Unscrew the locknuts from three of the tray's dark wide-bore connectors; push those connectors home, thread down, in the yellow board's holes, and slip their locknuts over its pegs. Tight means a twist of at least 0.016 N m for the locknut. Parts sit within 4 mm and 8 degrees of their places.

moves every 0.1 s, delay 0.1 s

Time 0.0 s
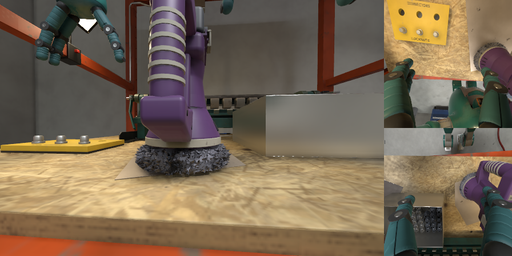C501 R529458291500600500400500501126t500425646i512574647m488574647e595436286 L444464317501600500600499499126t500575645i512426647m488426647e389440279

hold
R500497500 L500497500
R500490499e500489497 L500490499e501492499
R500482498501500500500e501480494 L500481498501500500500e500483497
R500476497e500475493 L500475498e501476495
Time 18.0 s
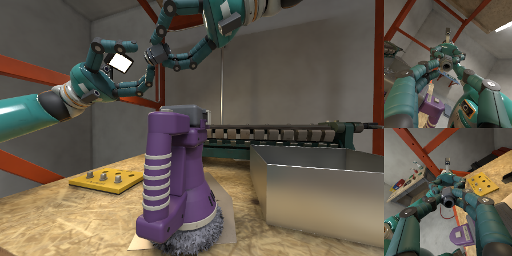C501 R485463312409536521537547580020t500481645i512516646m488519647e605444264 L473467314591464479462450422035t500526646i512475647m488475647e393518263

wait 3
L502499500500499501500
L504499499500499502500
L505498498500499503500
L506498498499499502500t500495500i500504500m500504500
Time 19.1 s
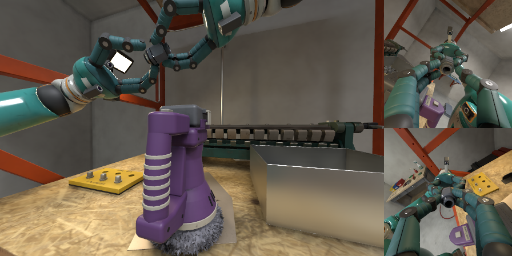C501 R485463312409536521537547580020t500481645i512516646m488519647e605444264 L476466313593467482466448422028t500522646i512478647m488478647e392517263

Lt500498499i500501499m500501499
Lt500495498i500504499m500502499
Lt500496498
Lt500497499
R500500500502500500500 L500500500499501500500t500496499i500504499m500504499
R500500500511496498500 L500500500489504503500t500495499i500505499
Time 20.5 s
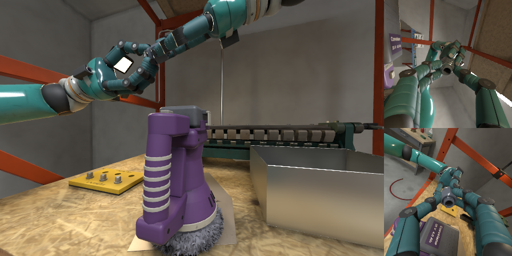C501 R485464311409534523497439579020t500481645i512516646m488519647e607456267 L476466314592468479475408529020t500518645i512481646m488481646e385502264

R500501501552481488500 L500500502448518512500
R501501501553481488500e499519505 L500500501448519512500
R501502501553480488500 L500500501447519512500
R500501500553480488500e497518505 L500500500447519512500
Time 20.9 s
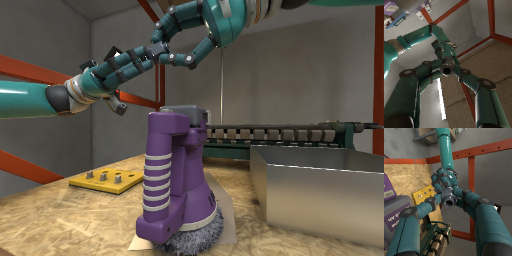C501 R486464311408533522468405507020t500481645i512516646m488519647e607464270 L477466314592467478506457590020t500518645i512481646m488481646e383493265

R500502501552481488500 L500502501448518511500
R500501501552481488500 L500501501448518511500
R500501501552481488500e496514505 L501502500448519511500e499483502
R500500501552481488500 L500501499448519511500
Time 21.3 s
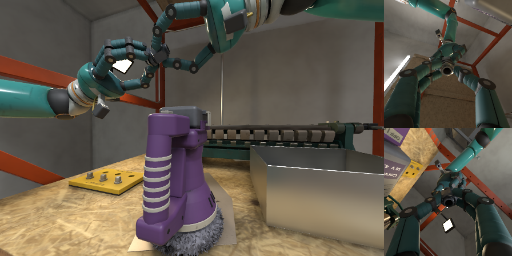C501 R486465312408532521463432437020t500481645i512516646m488519647e605473273 L477467315591465478532528591020t500518645i512481646m488481646e382487265

R500499501552481488500 L500501499448519512500
R500499501553481488500e494509504 L500501499448519512500
R499499501552481488500 L500501499448519512500
R500499500552481488500 L500501499447519511500
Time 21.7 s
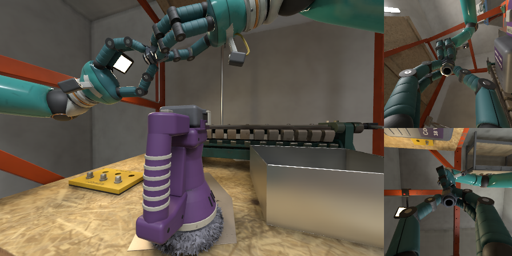C501 R486464312408533519486516402020t500481645i512516646m488519647e603478275 L477467314591464479540589520020t500518645i512481646m488481646e382479265

R500499500551481488500e495507503 L500501498449518511500e500484499
R499499500541484491500 L499500499459515509500
R499499500530489494500 L499499499471511507500
R500501500516495496500 L500501500484505504500
